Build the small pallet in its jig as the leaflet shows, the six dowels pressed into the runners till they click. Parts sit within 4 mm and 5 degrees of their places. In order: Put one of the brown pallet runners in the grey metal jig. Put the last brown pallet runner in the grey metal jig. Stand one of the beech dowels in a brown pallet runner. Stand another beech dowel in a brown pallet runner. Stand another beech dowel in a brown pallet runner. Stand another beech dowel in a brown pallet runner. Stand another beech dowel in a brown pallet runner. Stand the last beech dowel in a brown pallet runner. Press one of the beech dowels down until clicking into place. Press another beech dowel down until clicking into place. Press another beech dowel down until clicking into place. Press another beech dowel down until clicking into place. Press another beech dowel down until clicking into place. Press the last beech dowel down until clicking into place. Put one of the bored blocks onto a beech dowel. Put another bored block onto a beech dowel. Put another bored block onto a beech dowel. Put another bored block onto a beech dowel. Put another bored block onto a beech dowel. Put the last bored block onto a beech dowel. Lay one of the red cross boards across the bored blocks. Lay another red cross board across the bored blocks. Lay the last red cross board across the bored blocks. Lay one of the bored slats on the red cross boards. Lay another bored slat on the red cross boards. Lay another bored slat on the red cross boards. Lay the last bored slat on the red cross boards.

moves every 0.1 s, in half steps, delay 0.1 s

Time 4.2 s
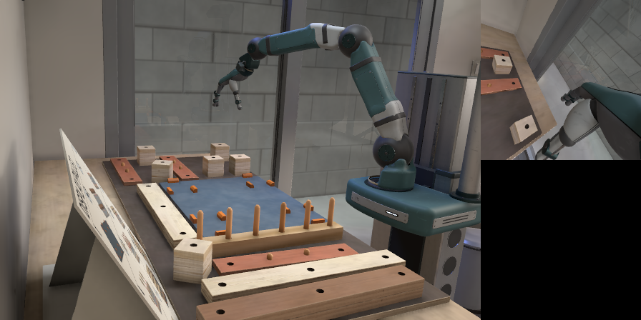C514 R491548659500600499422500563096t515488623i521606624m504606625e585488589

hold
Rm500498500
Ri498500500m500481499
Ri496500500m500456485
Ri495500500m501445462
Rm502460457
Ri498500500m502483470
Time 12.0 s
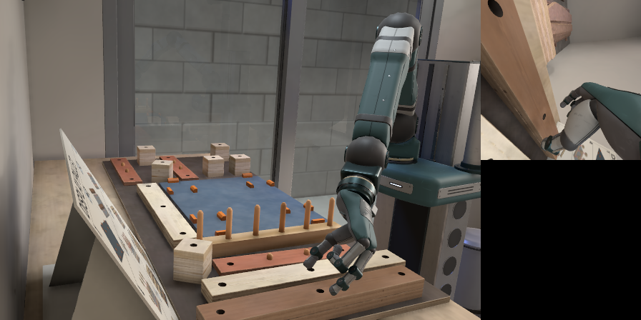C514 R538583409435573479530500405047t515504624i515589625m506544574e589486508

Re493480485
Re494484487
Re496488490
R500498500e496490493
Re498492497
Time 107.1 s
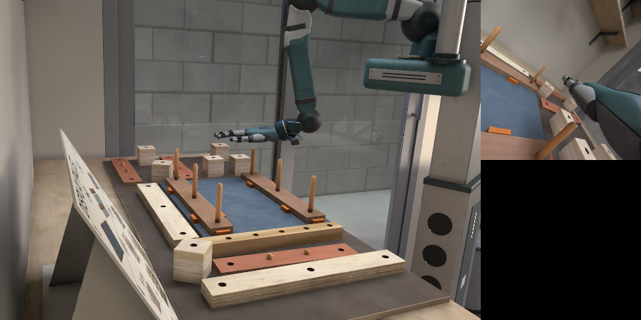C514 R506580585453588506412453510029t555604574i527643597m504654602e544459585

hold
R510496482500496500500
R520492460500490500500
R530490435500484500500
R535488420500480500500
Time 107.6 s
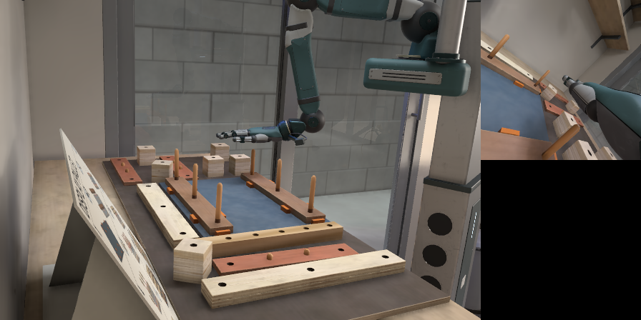C514 R509579580453588504412453506029t555604574i527643597m504654602e544459582

R541488409500478500500
R541488407498476501500
R542492404498474501500
R543496406500474500500
R541504409500474500500
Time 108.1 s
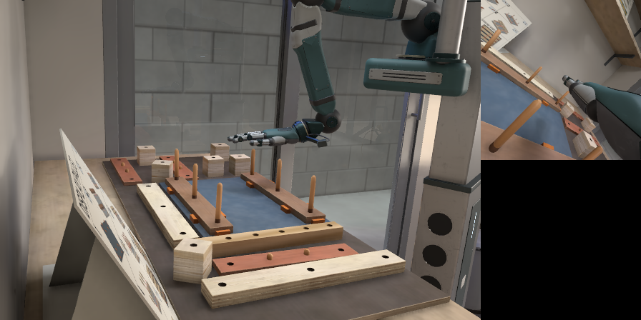C514 R519576556453588494413453488029t555604574i527643597m504654602e544458566

R535516420497478499500
R522538449497486499500
R510556478
R503554493500498500500
R502540499
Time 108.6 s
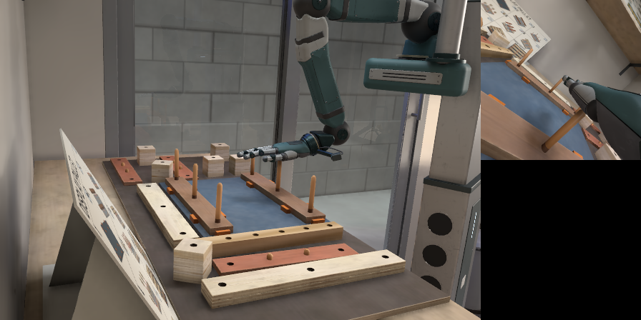C514 R525585543454588488415453477029t555604574i527643597m504654602e546466553

R502528499
R500524500
R497526499
R494528499
hold
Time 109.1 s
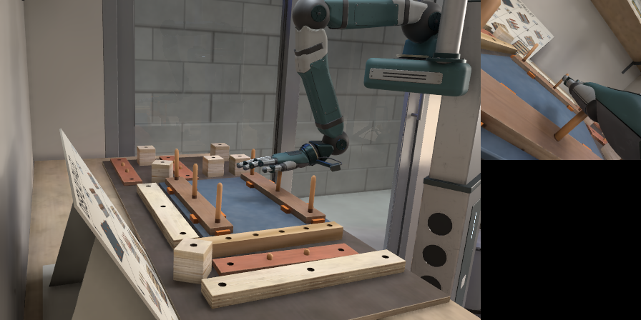C514 R525591543455588488415453477029t555604574i527643597m504654602e545474552

hold
R497506499
R497492499
R497470499
R501448494
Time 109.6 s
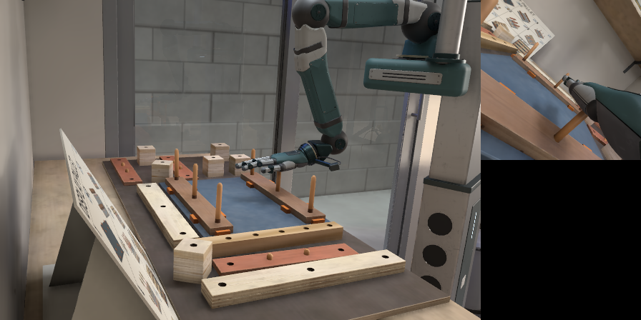C514 R524590543455589488414454476029t555604574i527643597m504654602e545473552

R509438473499492503500
R518442449500486500500
R527460422500478500500
R536478403498472501500
R544490396498470501500
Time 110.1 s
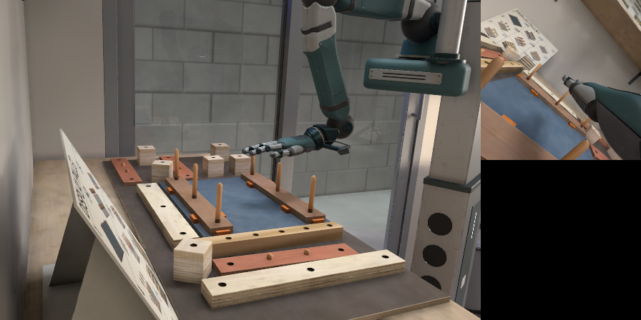C514 R529577530456588482418453467029t555604574i527643597m504654602e549460545

R551492396500470500500
R557496397500470500500
R558502403500470500500
R546526430499478498500
R532550457499486498500
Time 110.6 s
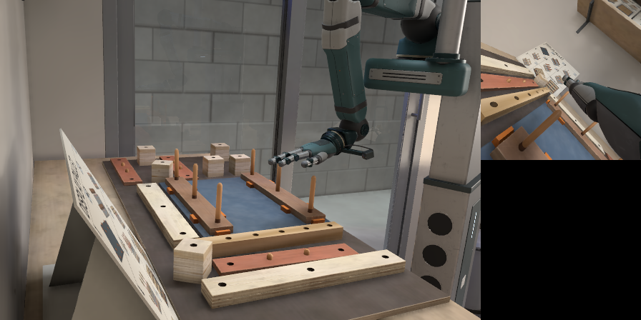C514 R542577505462588472430453446029t555604574i527643597m504654602e560458526

R516560481
R507552493
R501538497
R499528498
R498528497
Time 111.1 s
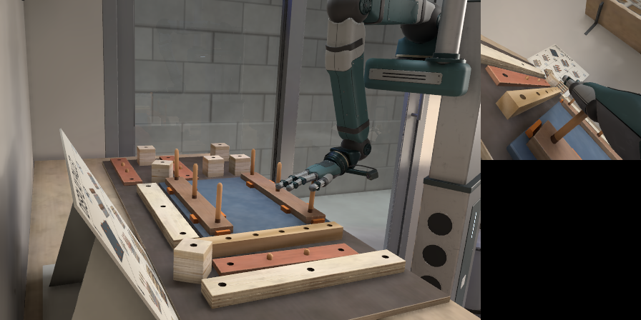C514 R544589501464588470432453444029t555604574i527643597m504654602e562470520

R495530496
hold
hold
R500516500
hold
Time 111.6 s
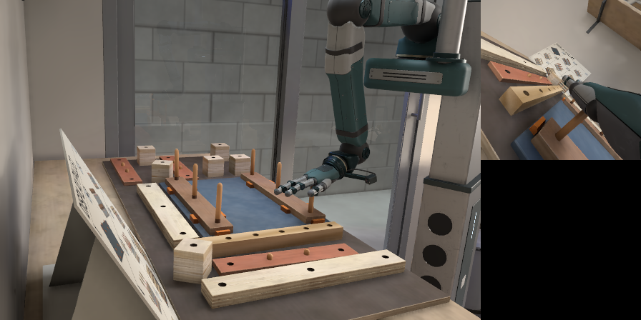C514 R544591500464589471432454443029t555604574i527643597m504654602e562473520

R500514500
R500504500
R499492498
R499470498
R497450499
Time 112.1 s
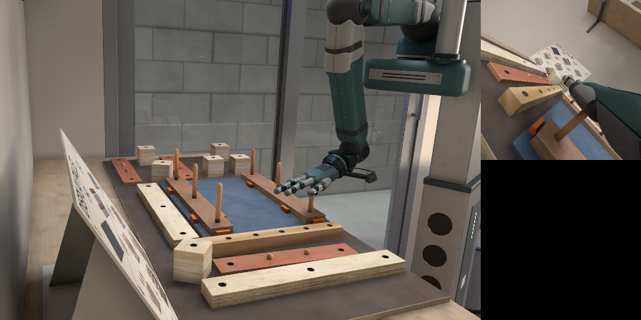C514 R544590500465589471432454443029t555604574i527643597m504654602e562472520

R480440491498502501500
R457442480498504501500
R430460470498506501500
R409480462500506500500
R401492457500506500500
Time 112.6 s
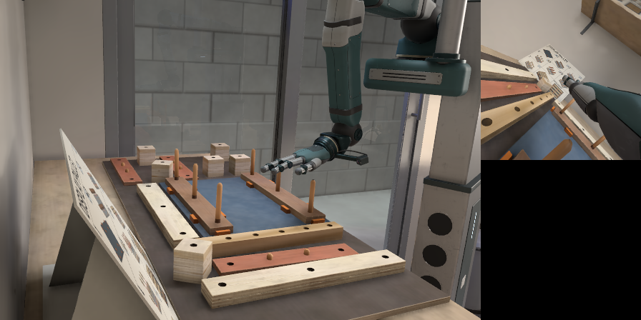C514 R533578496463588471430453446029t555604574i527643597m504654602e562458523

R399494458500506500500
R400494460501506502500
R399494458501504502500
R399496458500504500500
R402498459500504500500
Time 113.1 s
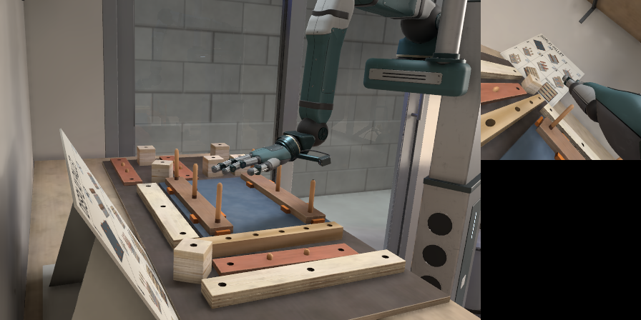C514 R507577484462588473428453449029t555604574i527643597m504654602e559457526

R409508462498504501500
R422522468
R451544481
R481556493
R498552501500500500500
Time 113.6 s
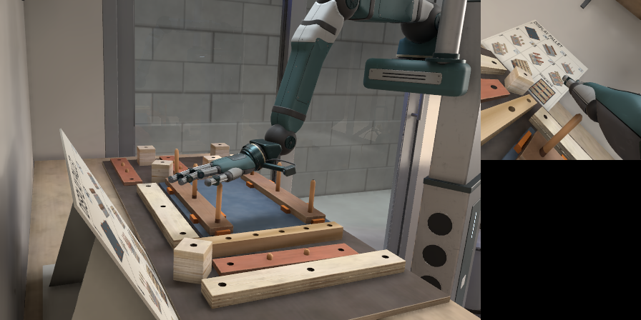C514 R488583476461588474427453451029t555604574i527643597m504654602e557467527

R502538503
R500528504
R498526504
R498532501
R501536502500500500500
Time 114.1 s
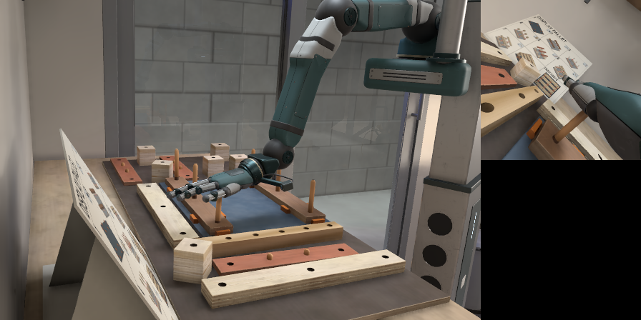C514 R487590477461588474427453451029t555604574i527643597m504654602e557476528

hold
R504526502
hold
hold
R504514500
R504500500
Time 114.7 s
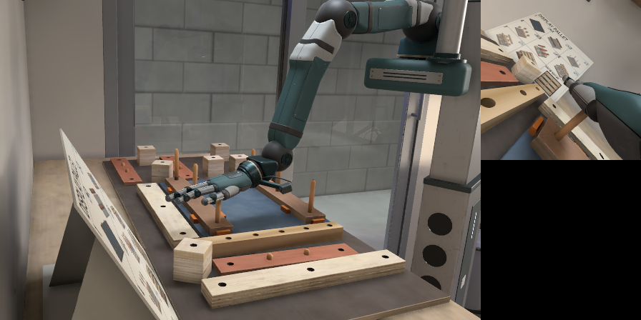C514 R487591477461589475427453451029t555604574i527643597m504654602e557478528

R503480498
R500458500
R496440512497502502500
R488436531498506501500
R475454558500510500500
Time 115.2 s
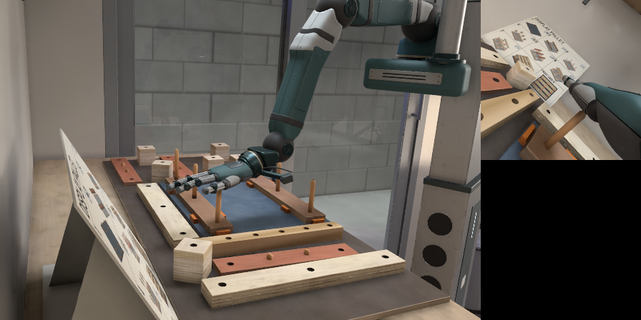C514 R487584478461588474426453452029t555604574i527643597m504654602e556470528

R463478581500516500500
R458492596500518500500
R457494599500518500500
R456494597500518500500
R456498597500518500500
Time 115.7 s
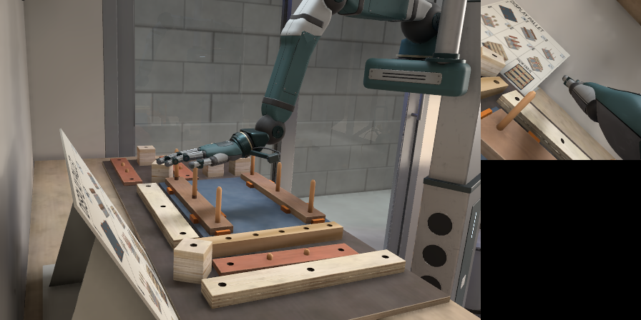C514 R478577498457588479421453462029t555604574i527643597m504654602e551463538

R461510590500516500500
R467526576502514499500
R480544548
R492554521501504502500
R499548506
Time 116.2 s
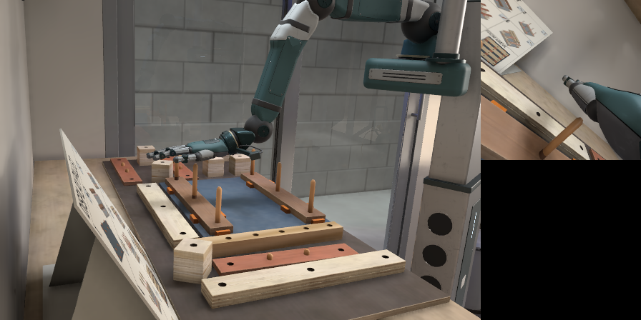C514 R470582518456588485416453472029t555604574i527643597m504654602e547467548

R501536502
R500526500500500500500
R500526500
R497530499
R500534500
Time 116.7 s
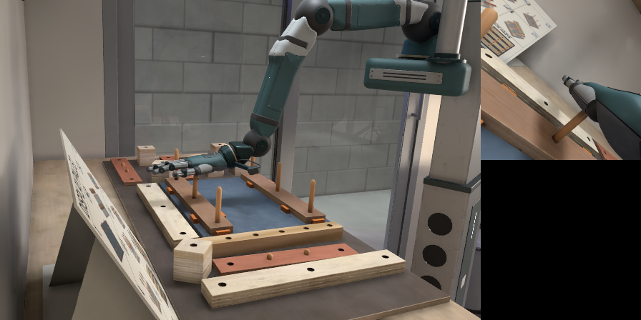C514 R469590518455588485416453472029t555604574i527643597m504654602e547476548

R502530499
hold
hold
hold
R502514499
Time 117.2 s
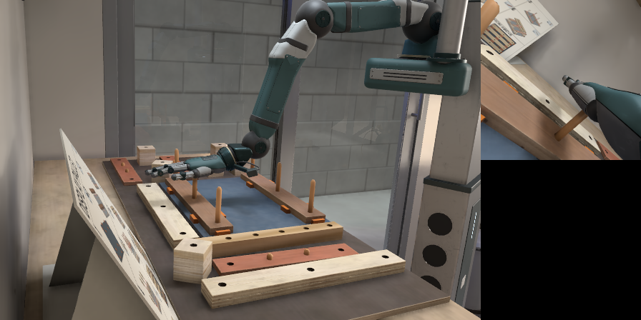C514 R469591518456589486416454472029t555604574i527643597m504654602e547477548

R503500498
R501480497
R500458500
R495438515499502503500
R487436532498506501500
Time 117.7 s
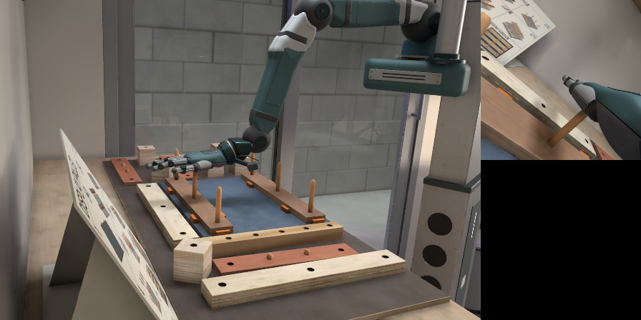C514 R469586518456588486416453472029t555604574i527643597m504654602e547472548

R473456559498512501500
R462478584500516500500
R459492598500518500500
R457494599500518500500
R457494599500518500500
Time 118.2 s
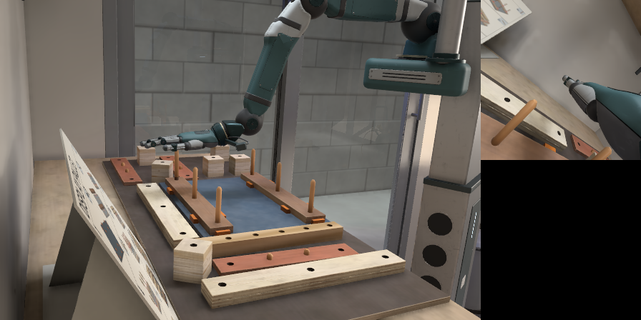C514 R461577537454588490414453483029t555604574i527643597m504654602e545464557

R459496598500516500500
R465512587500514500500
R471528574502512499500
R482544544
R493554519501502502500
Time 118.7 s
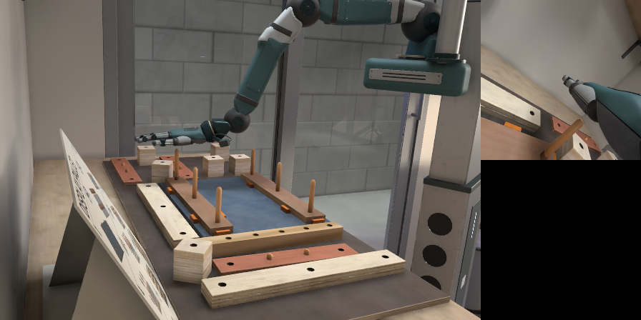C514 R451581558454589497412454494029t555604574i527643597m504654602e543468568

R500548504
R501534502
R501524502
R503526501
R500530500
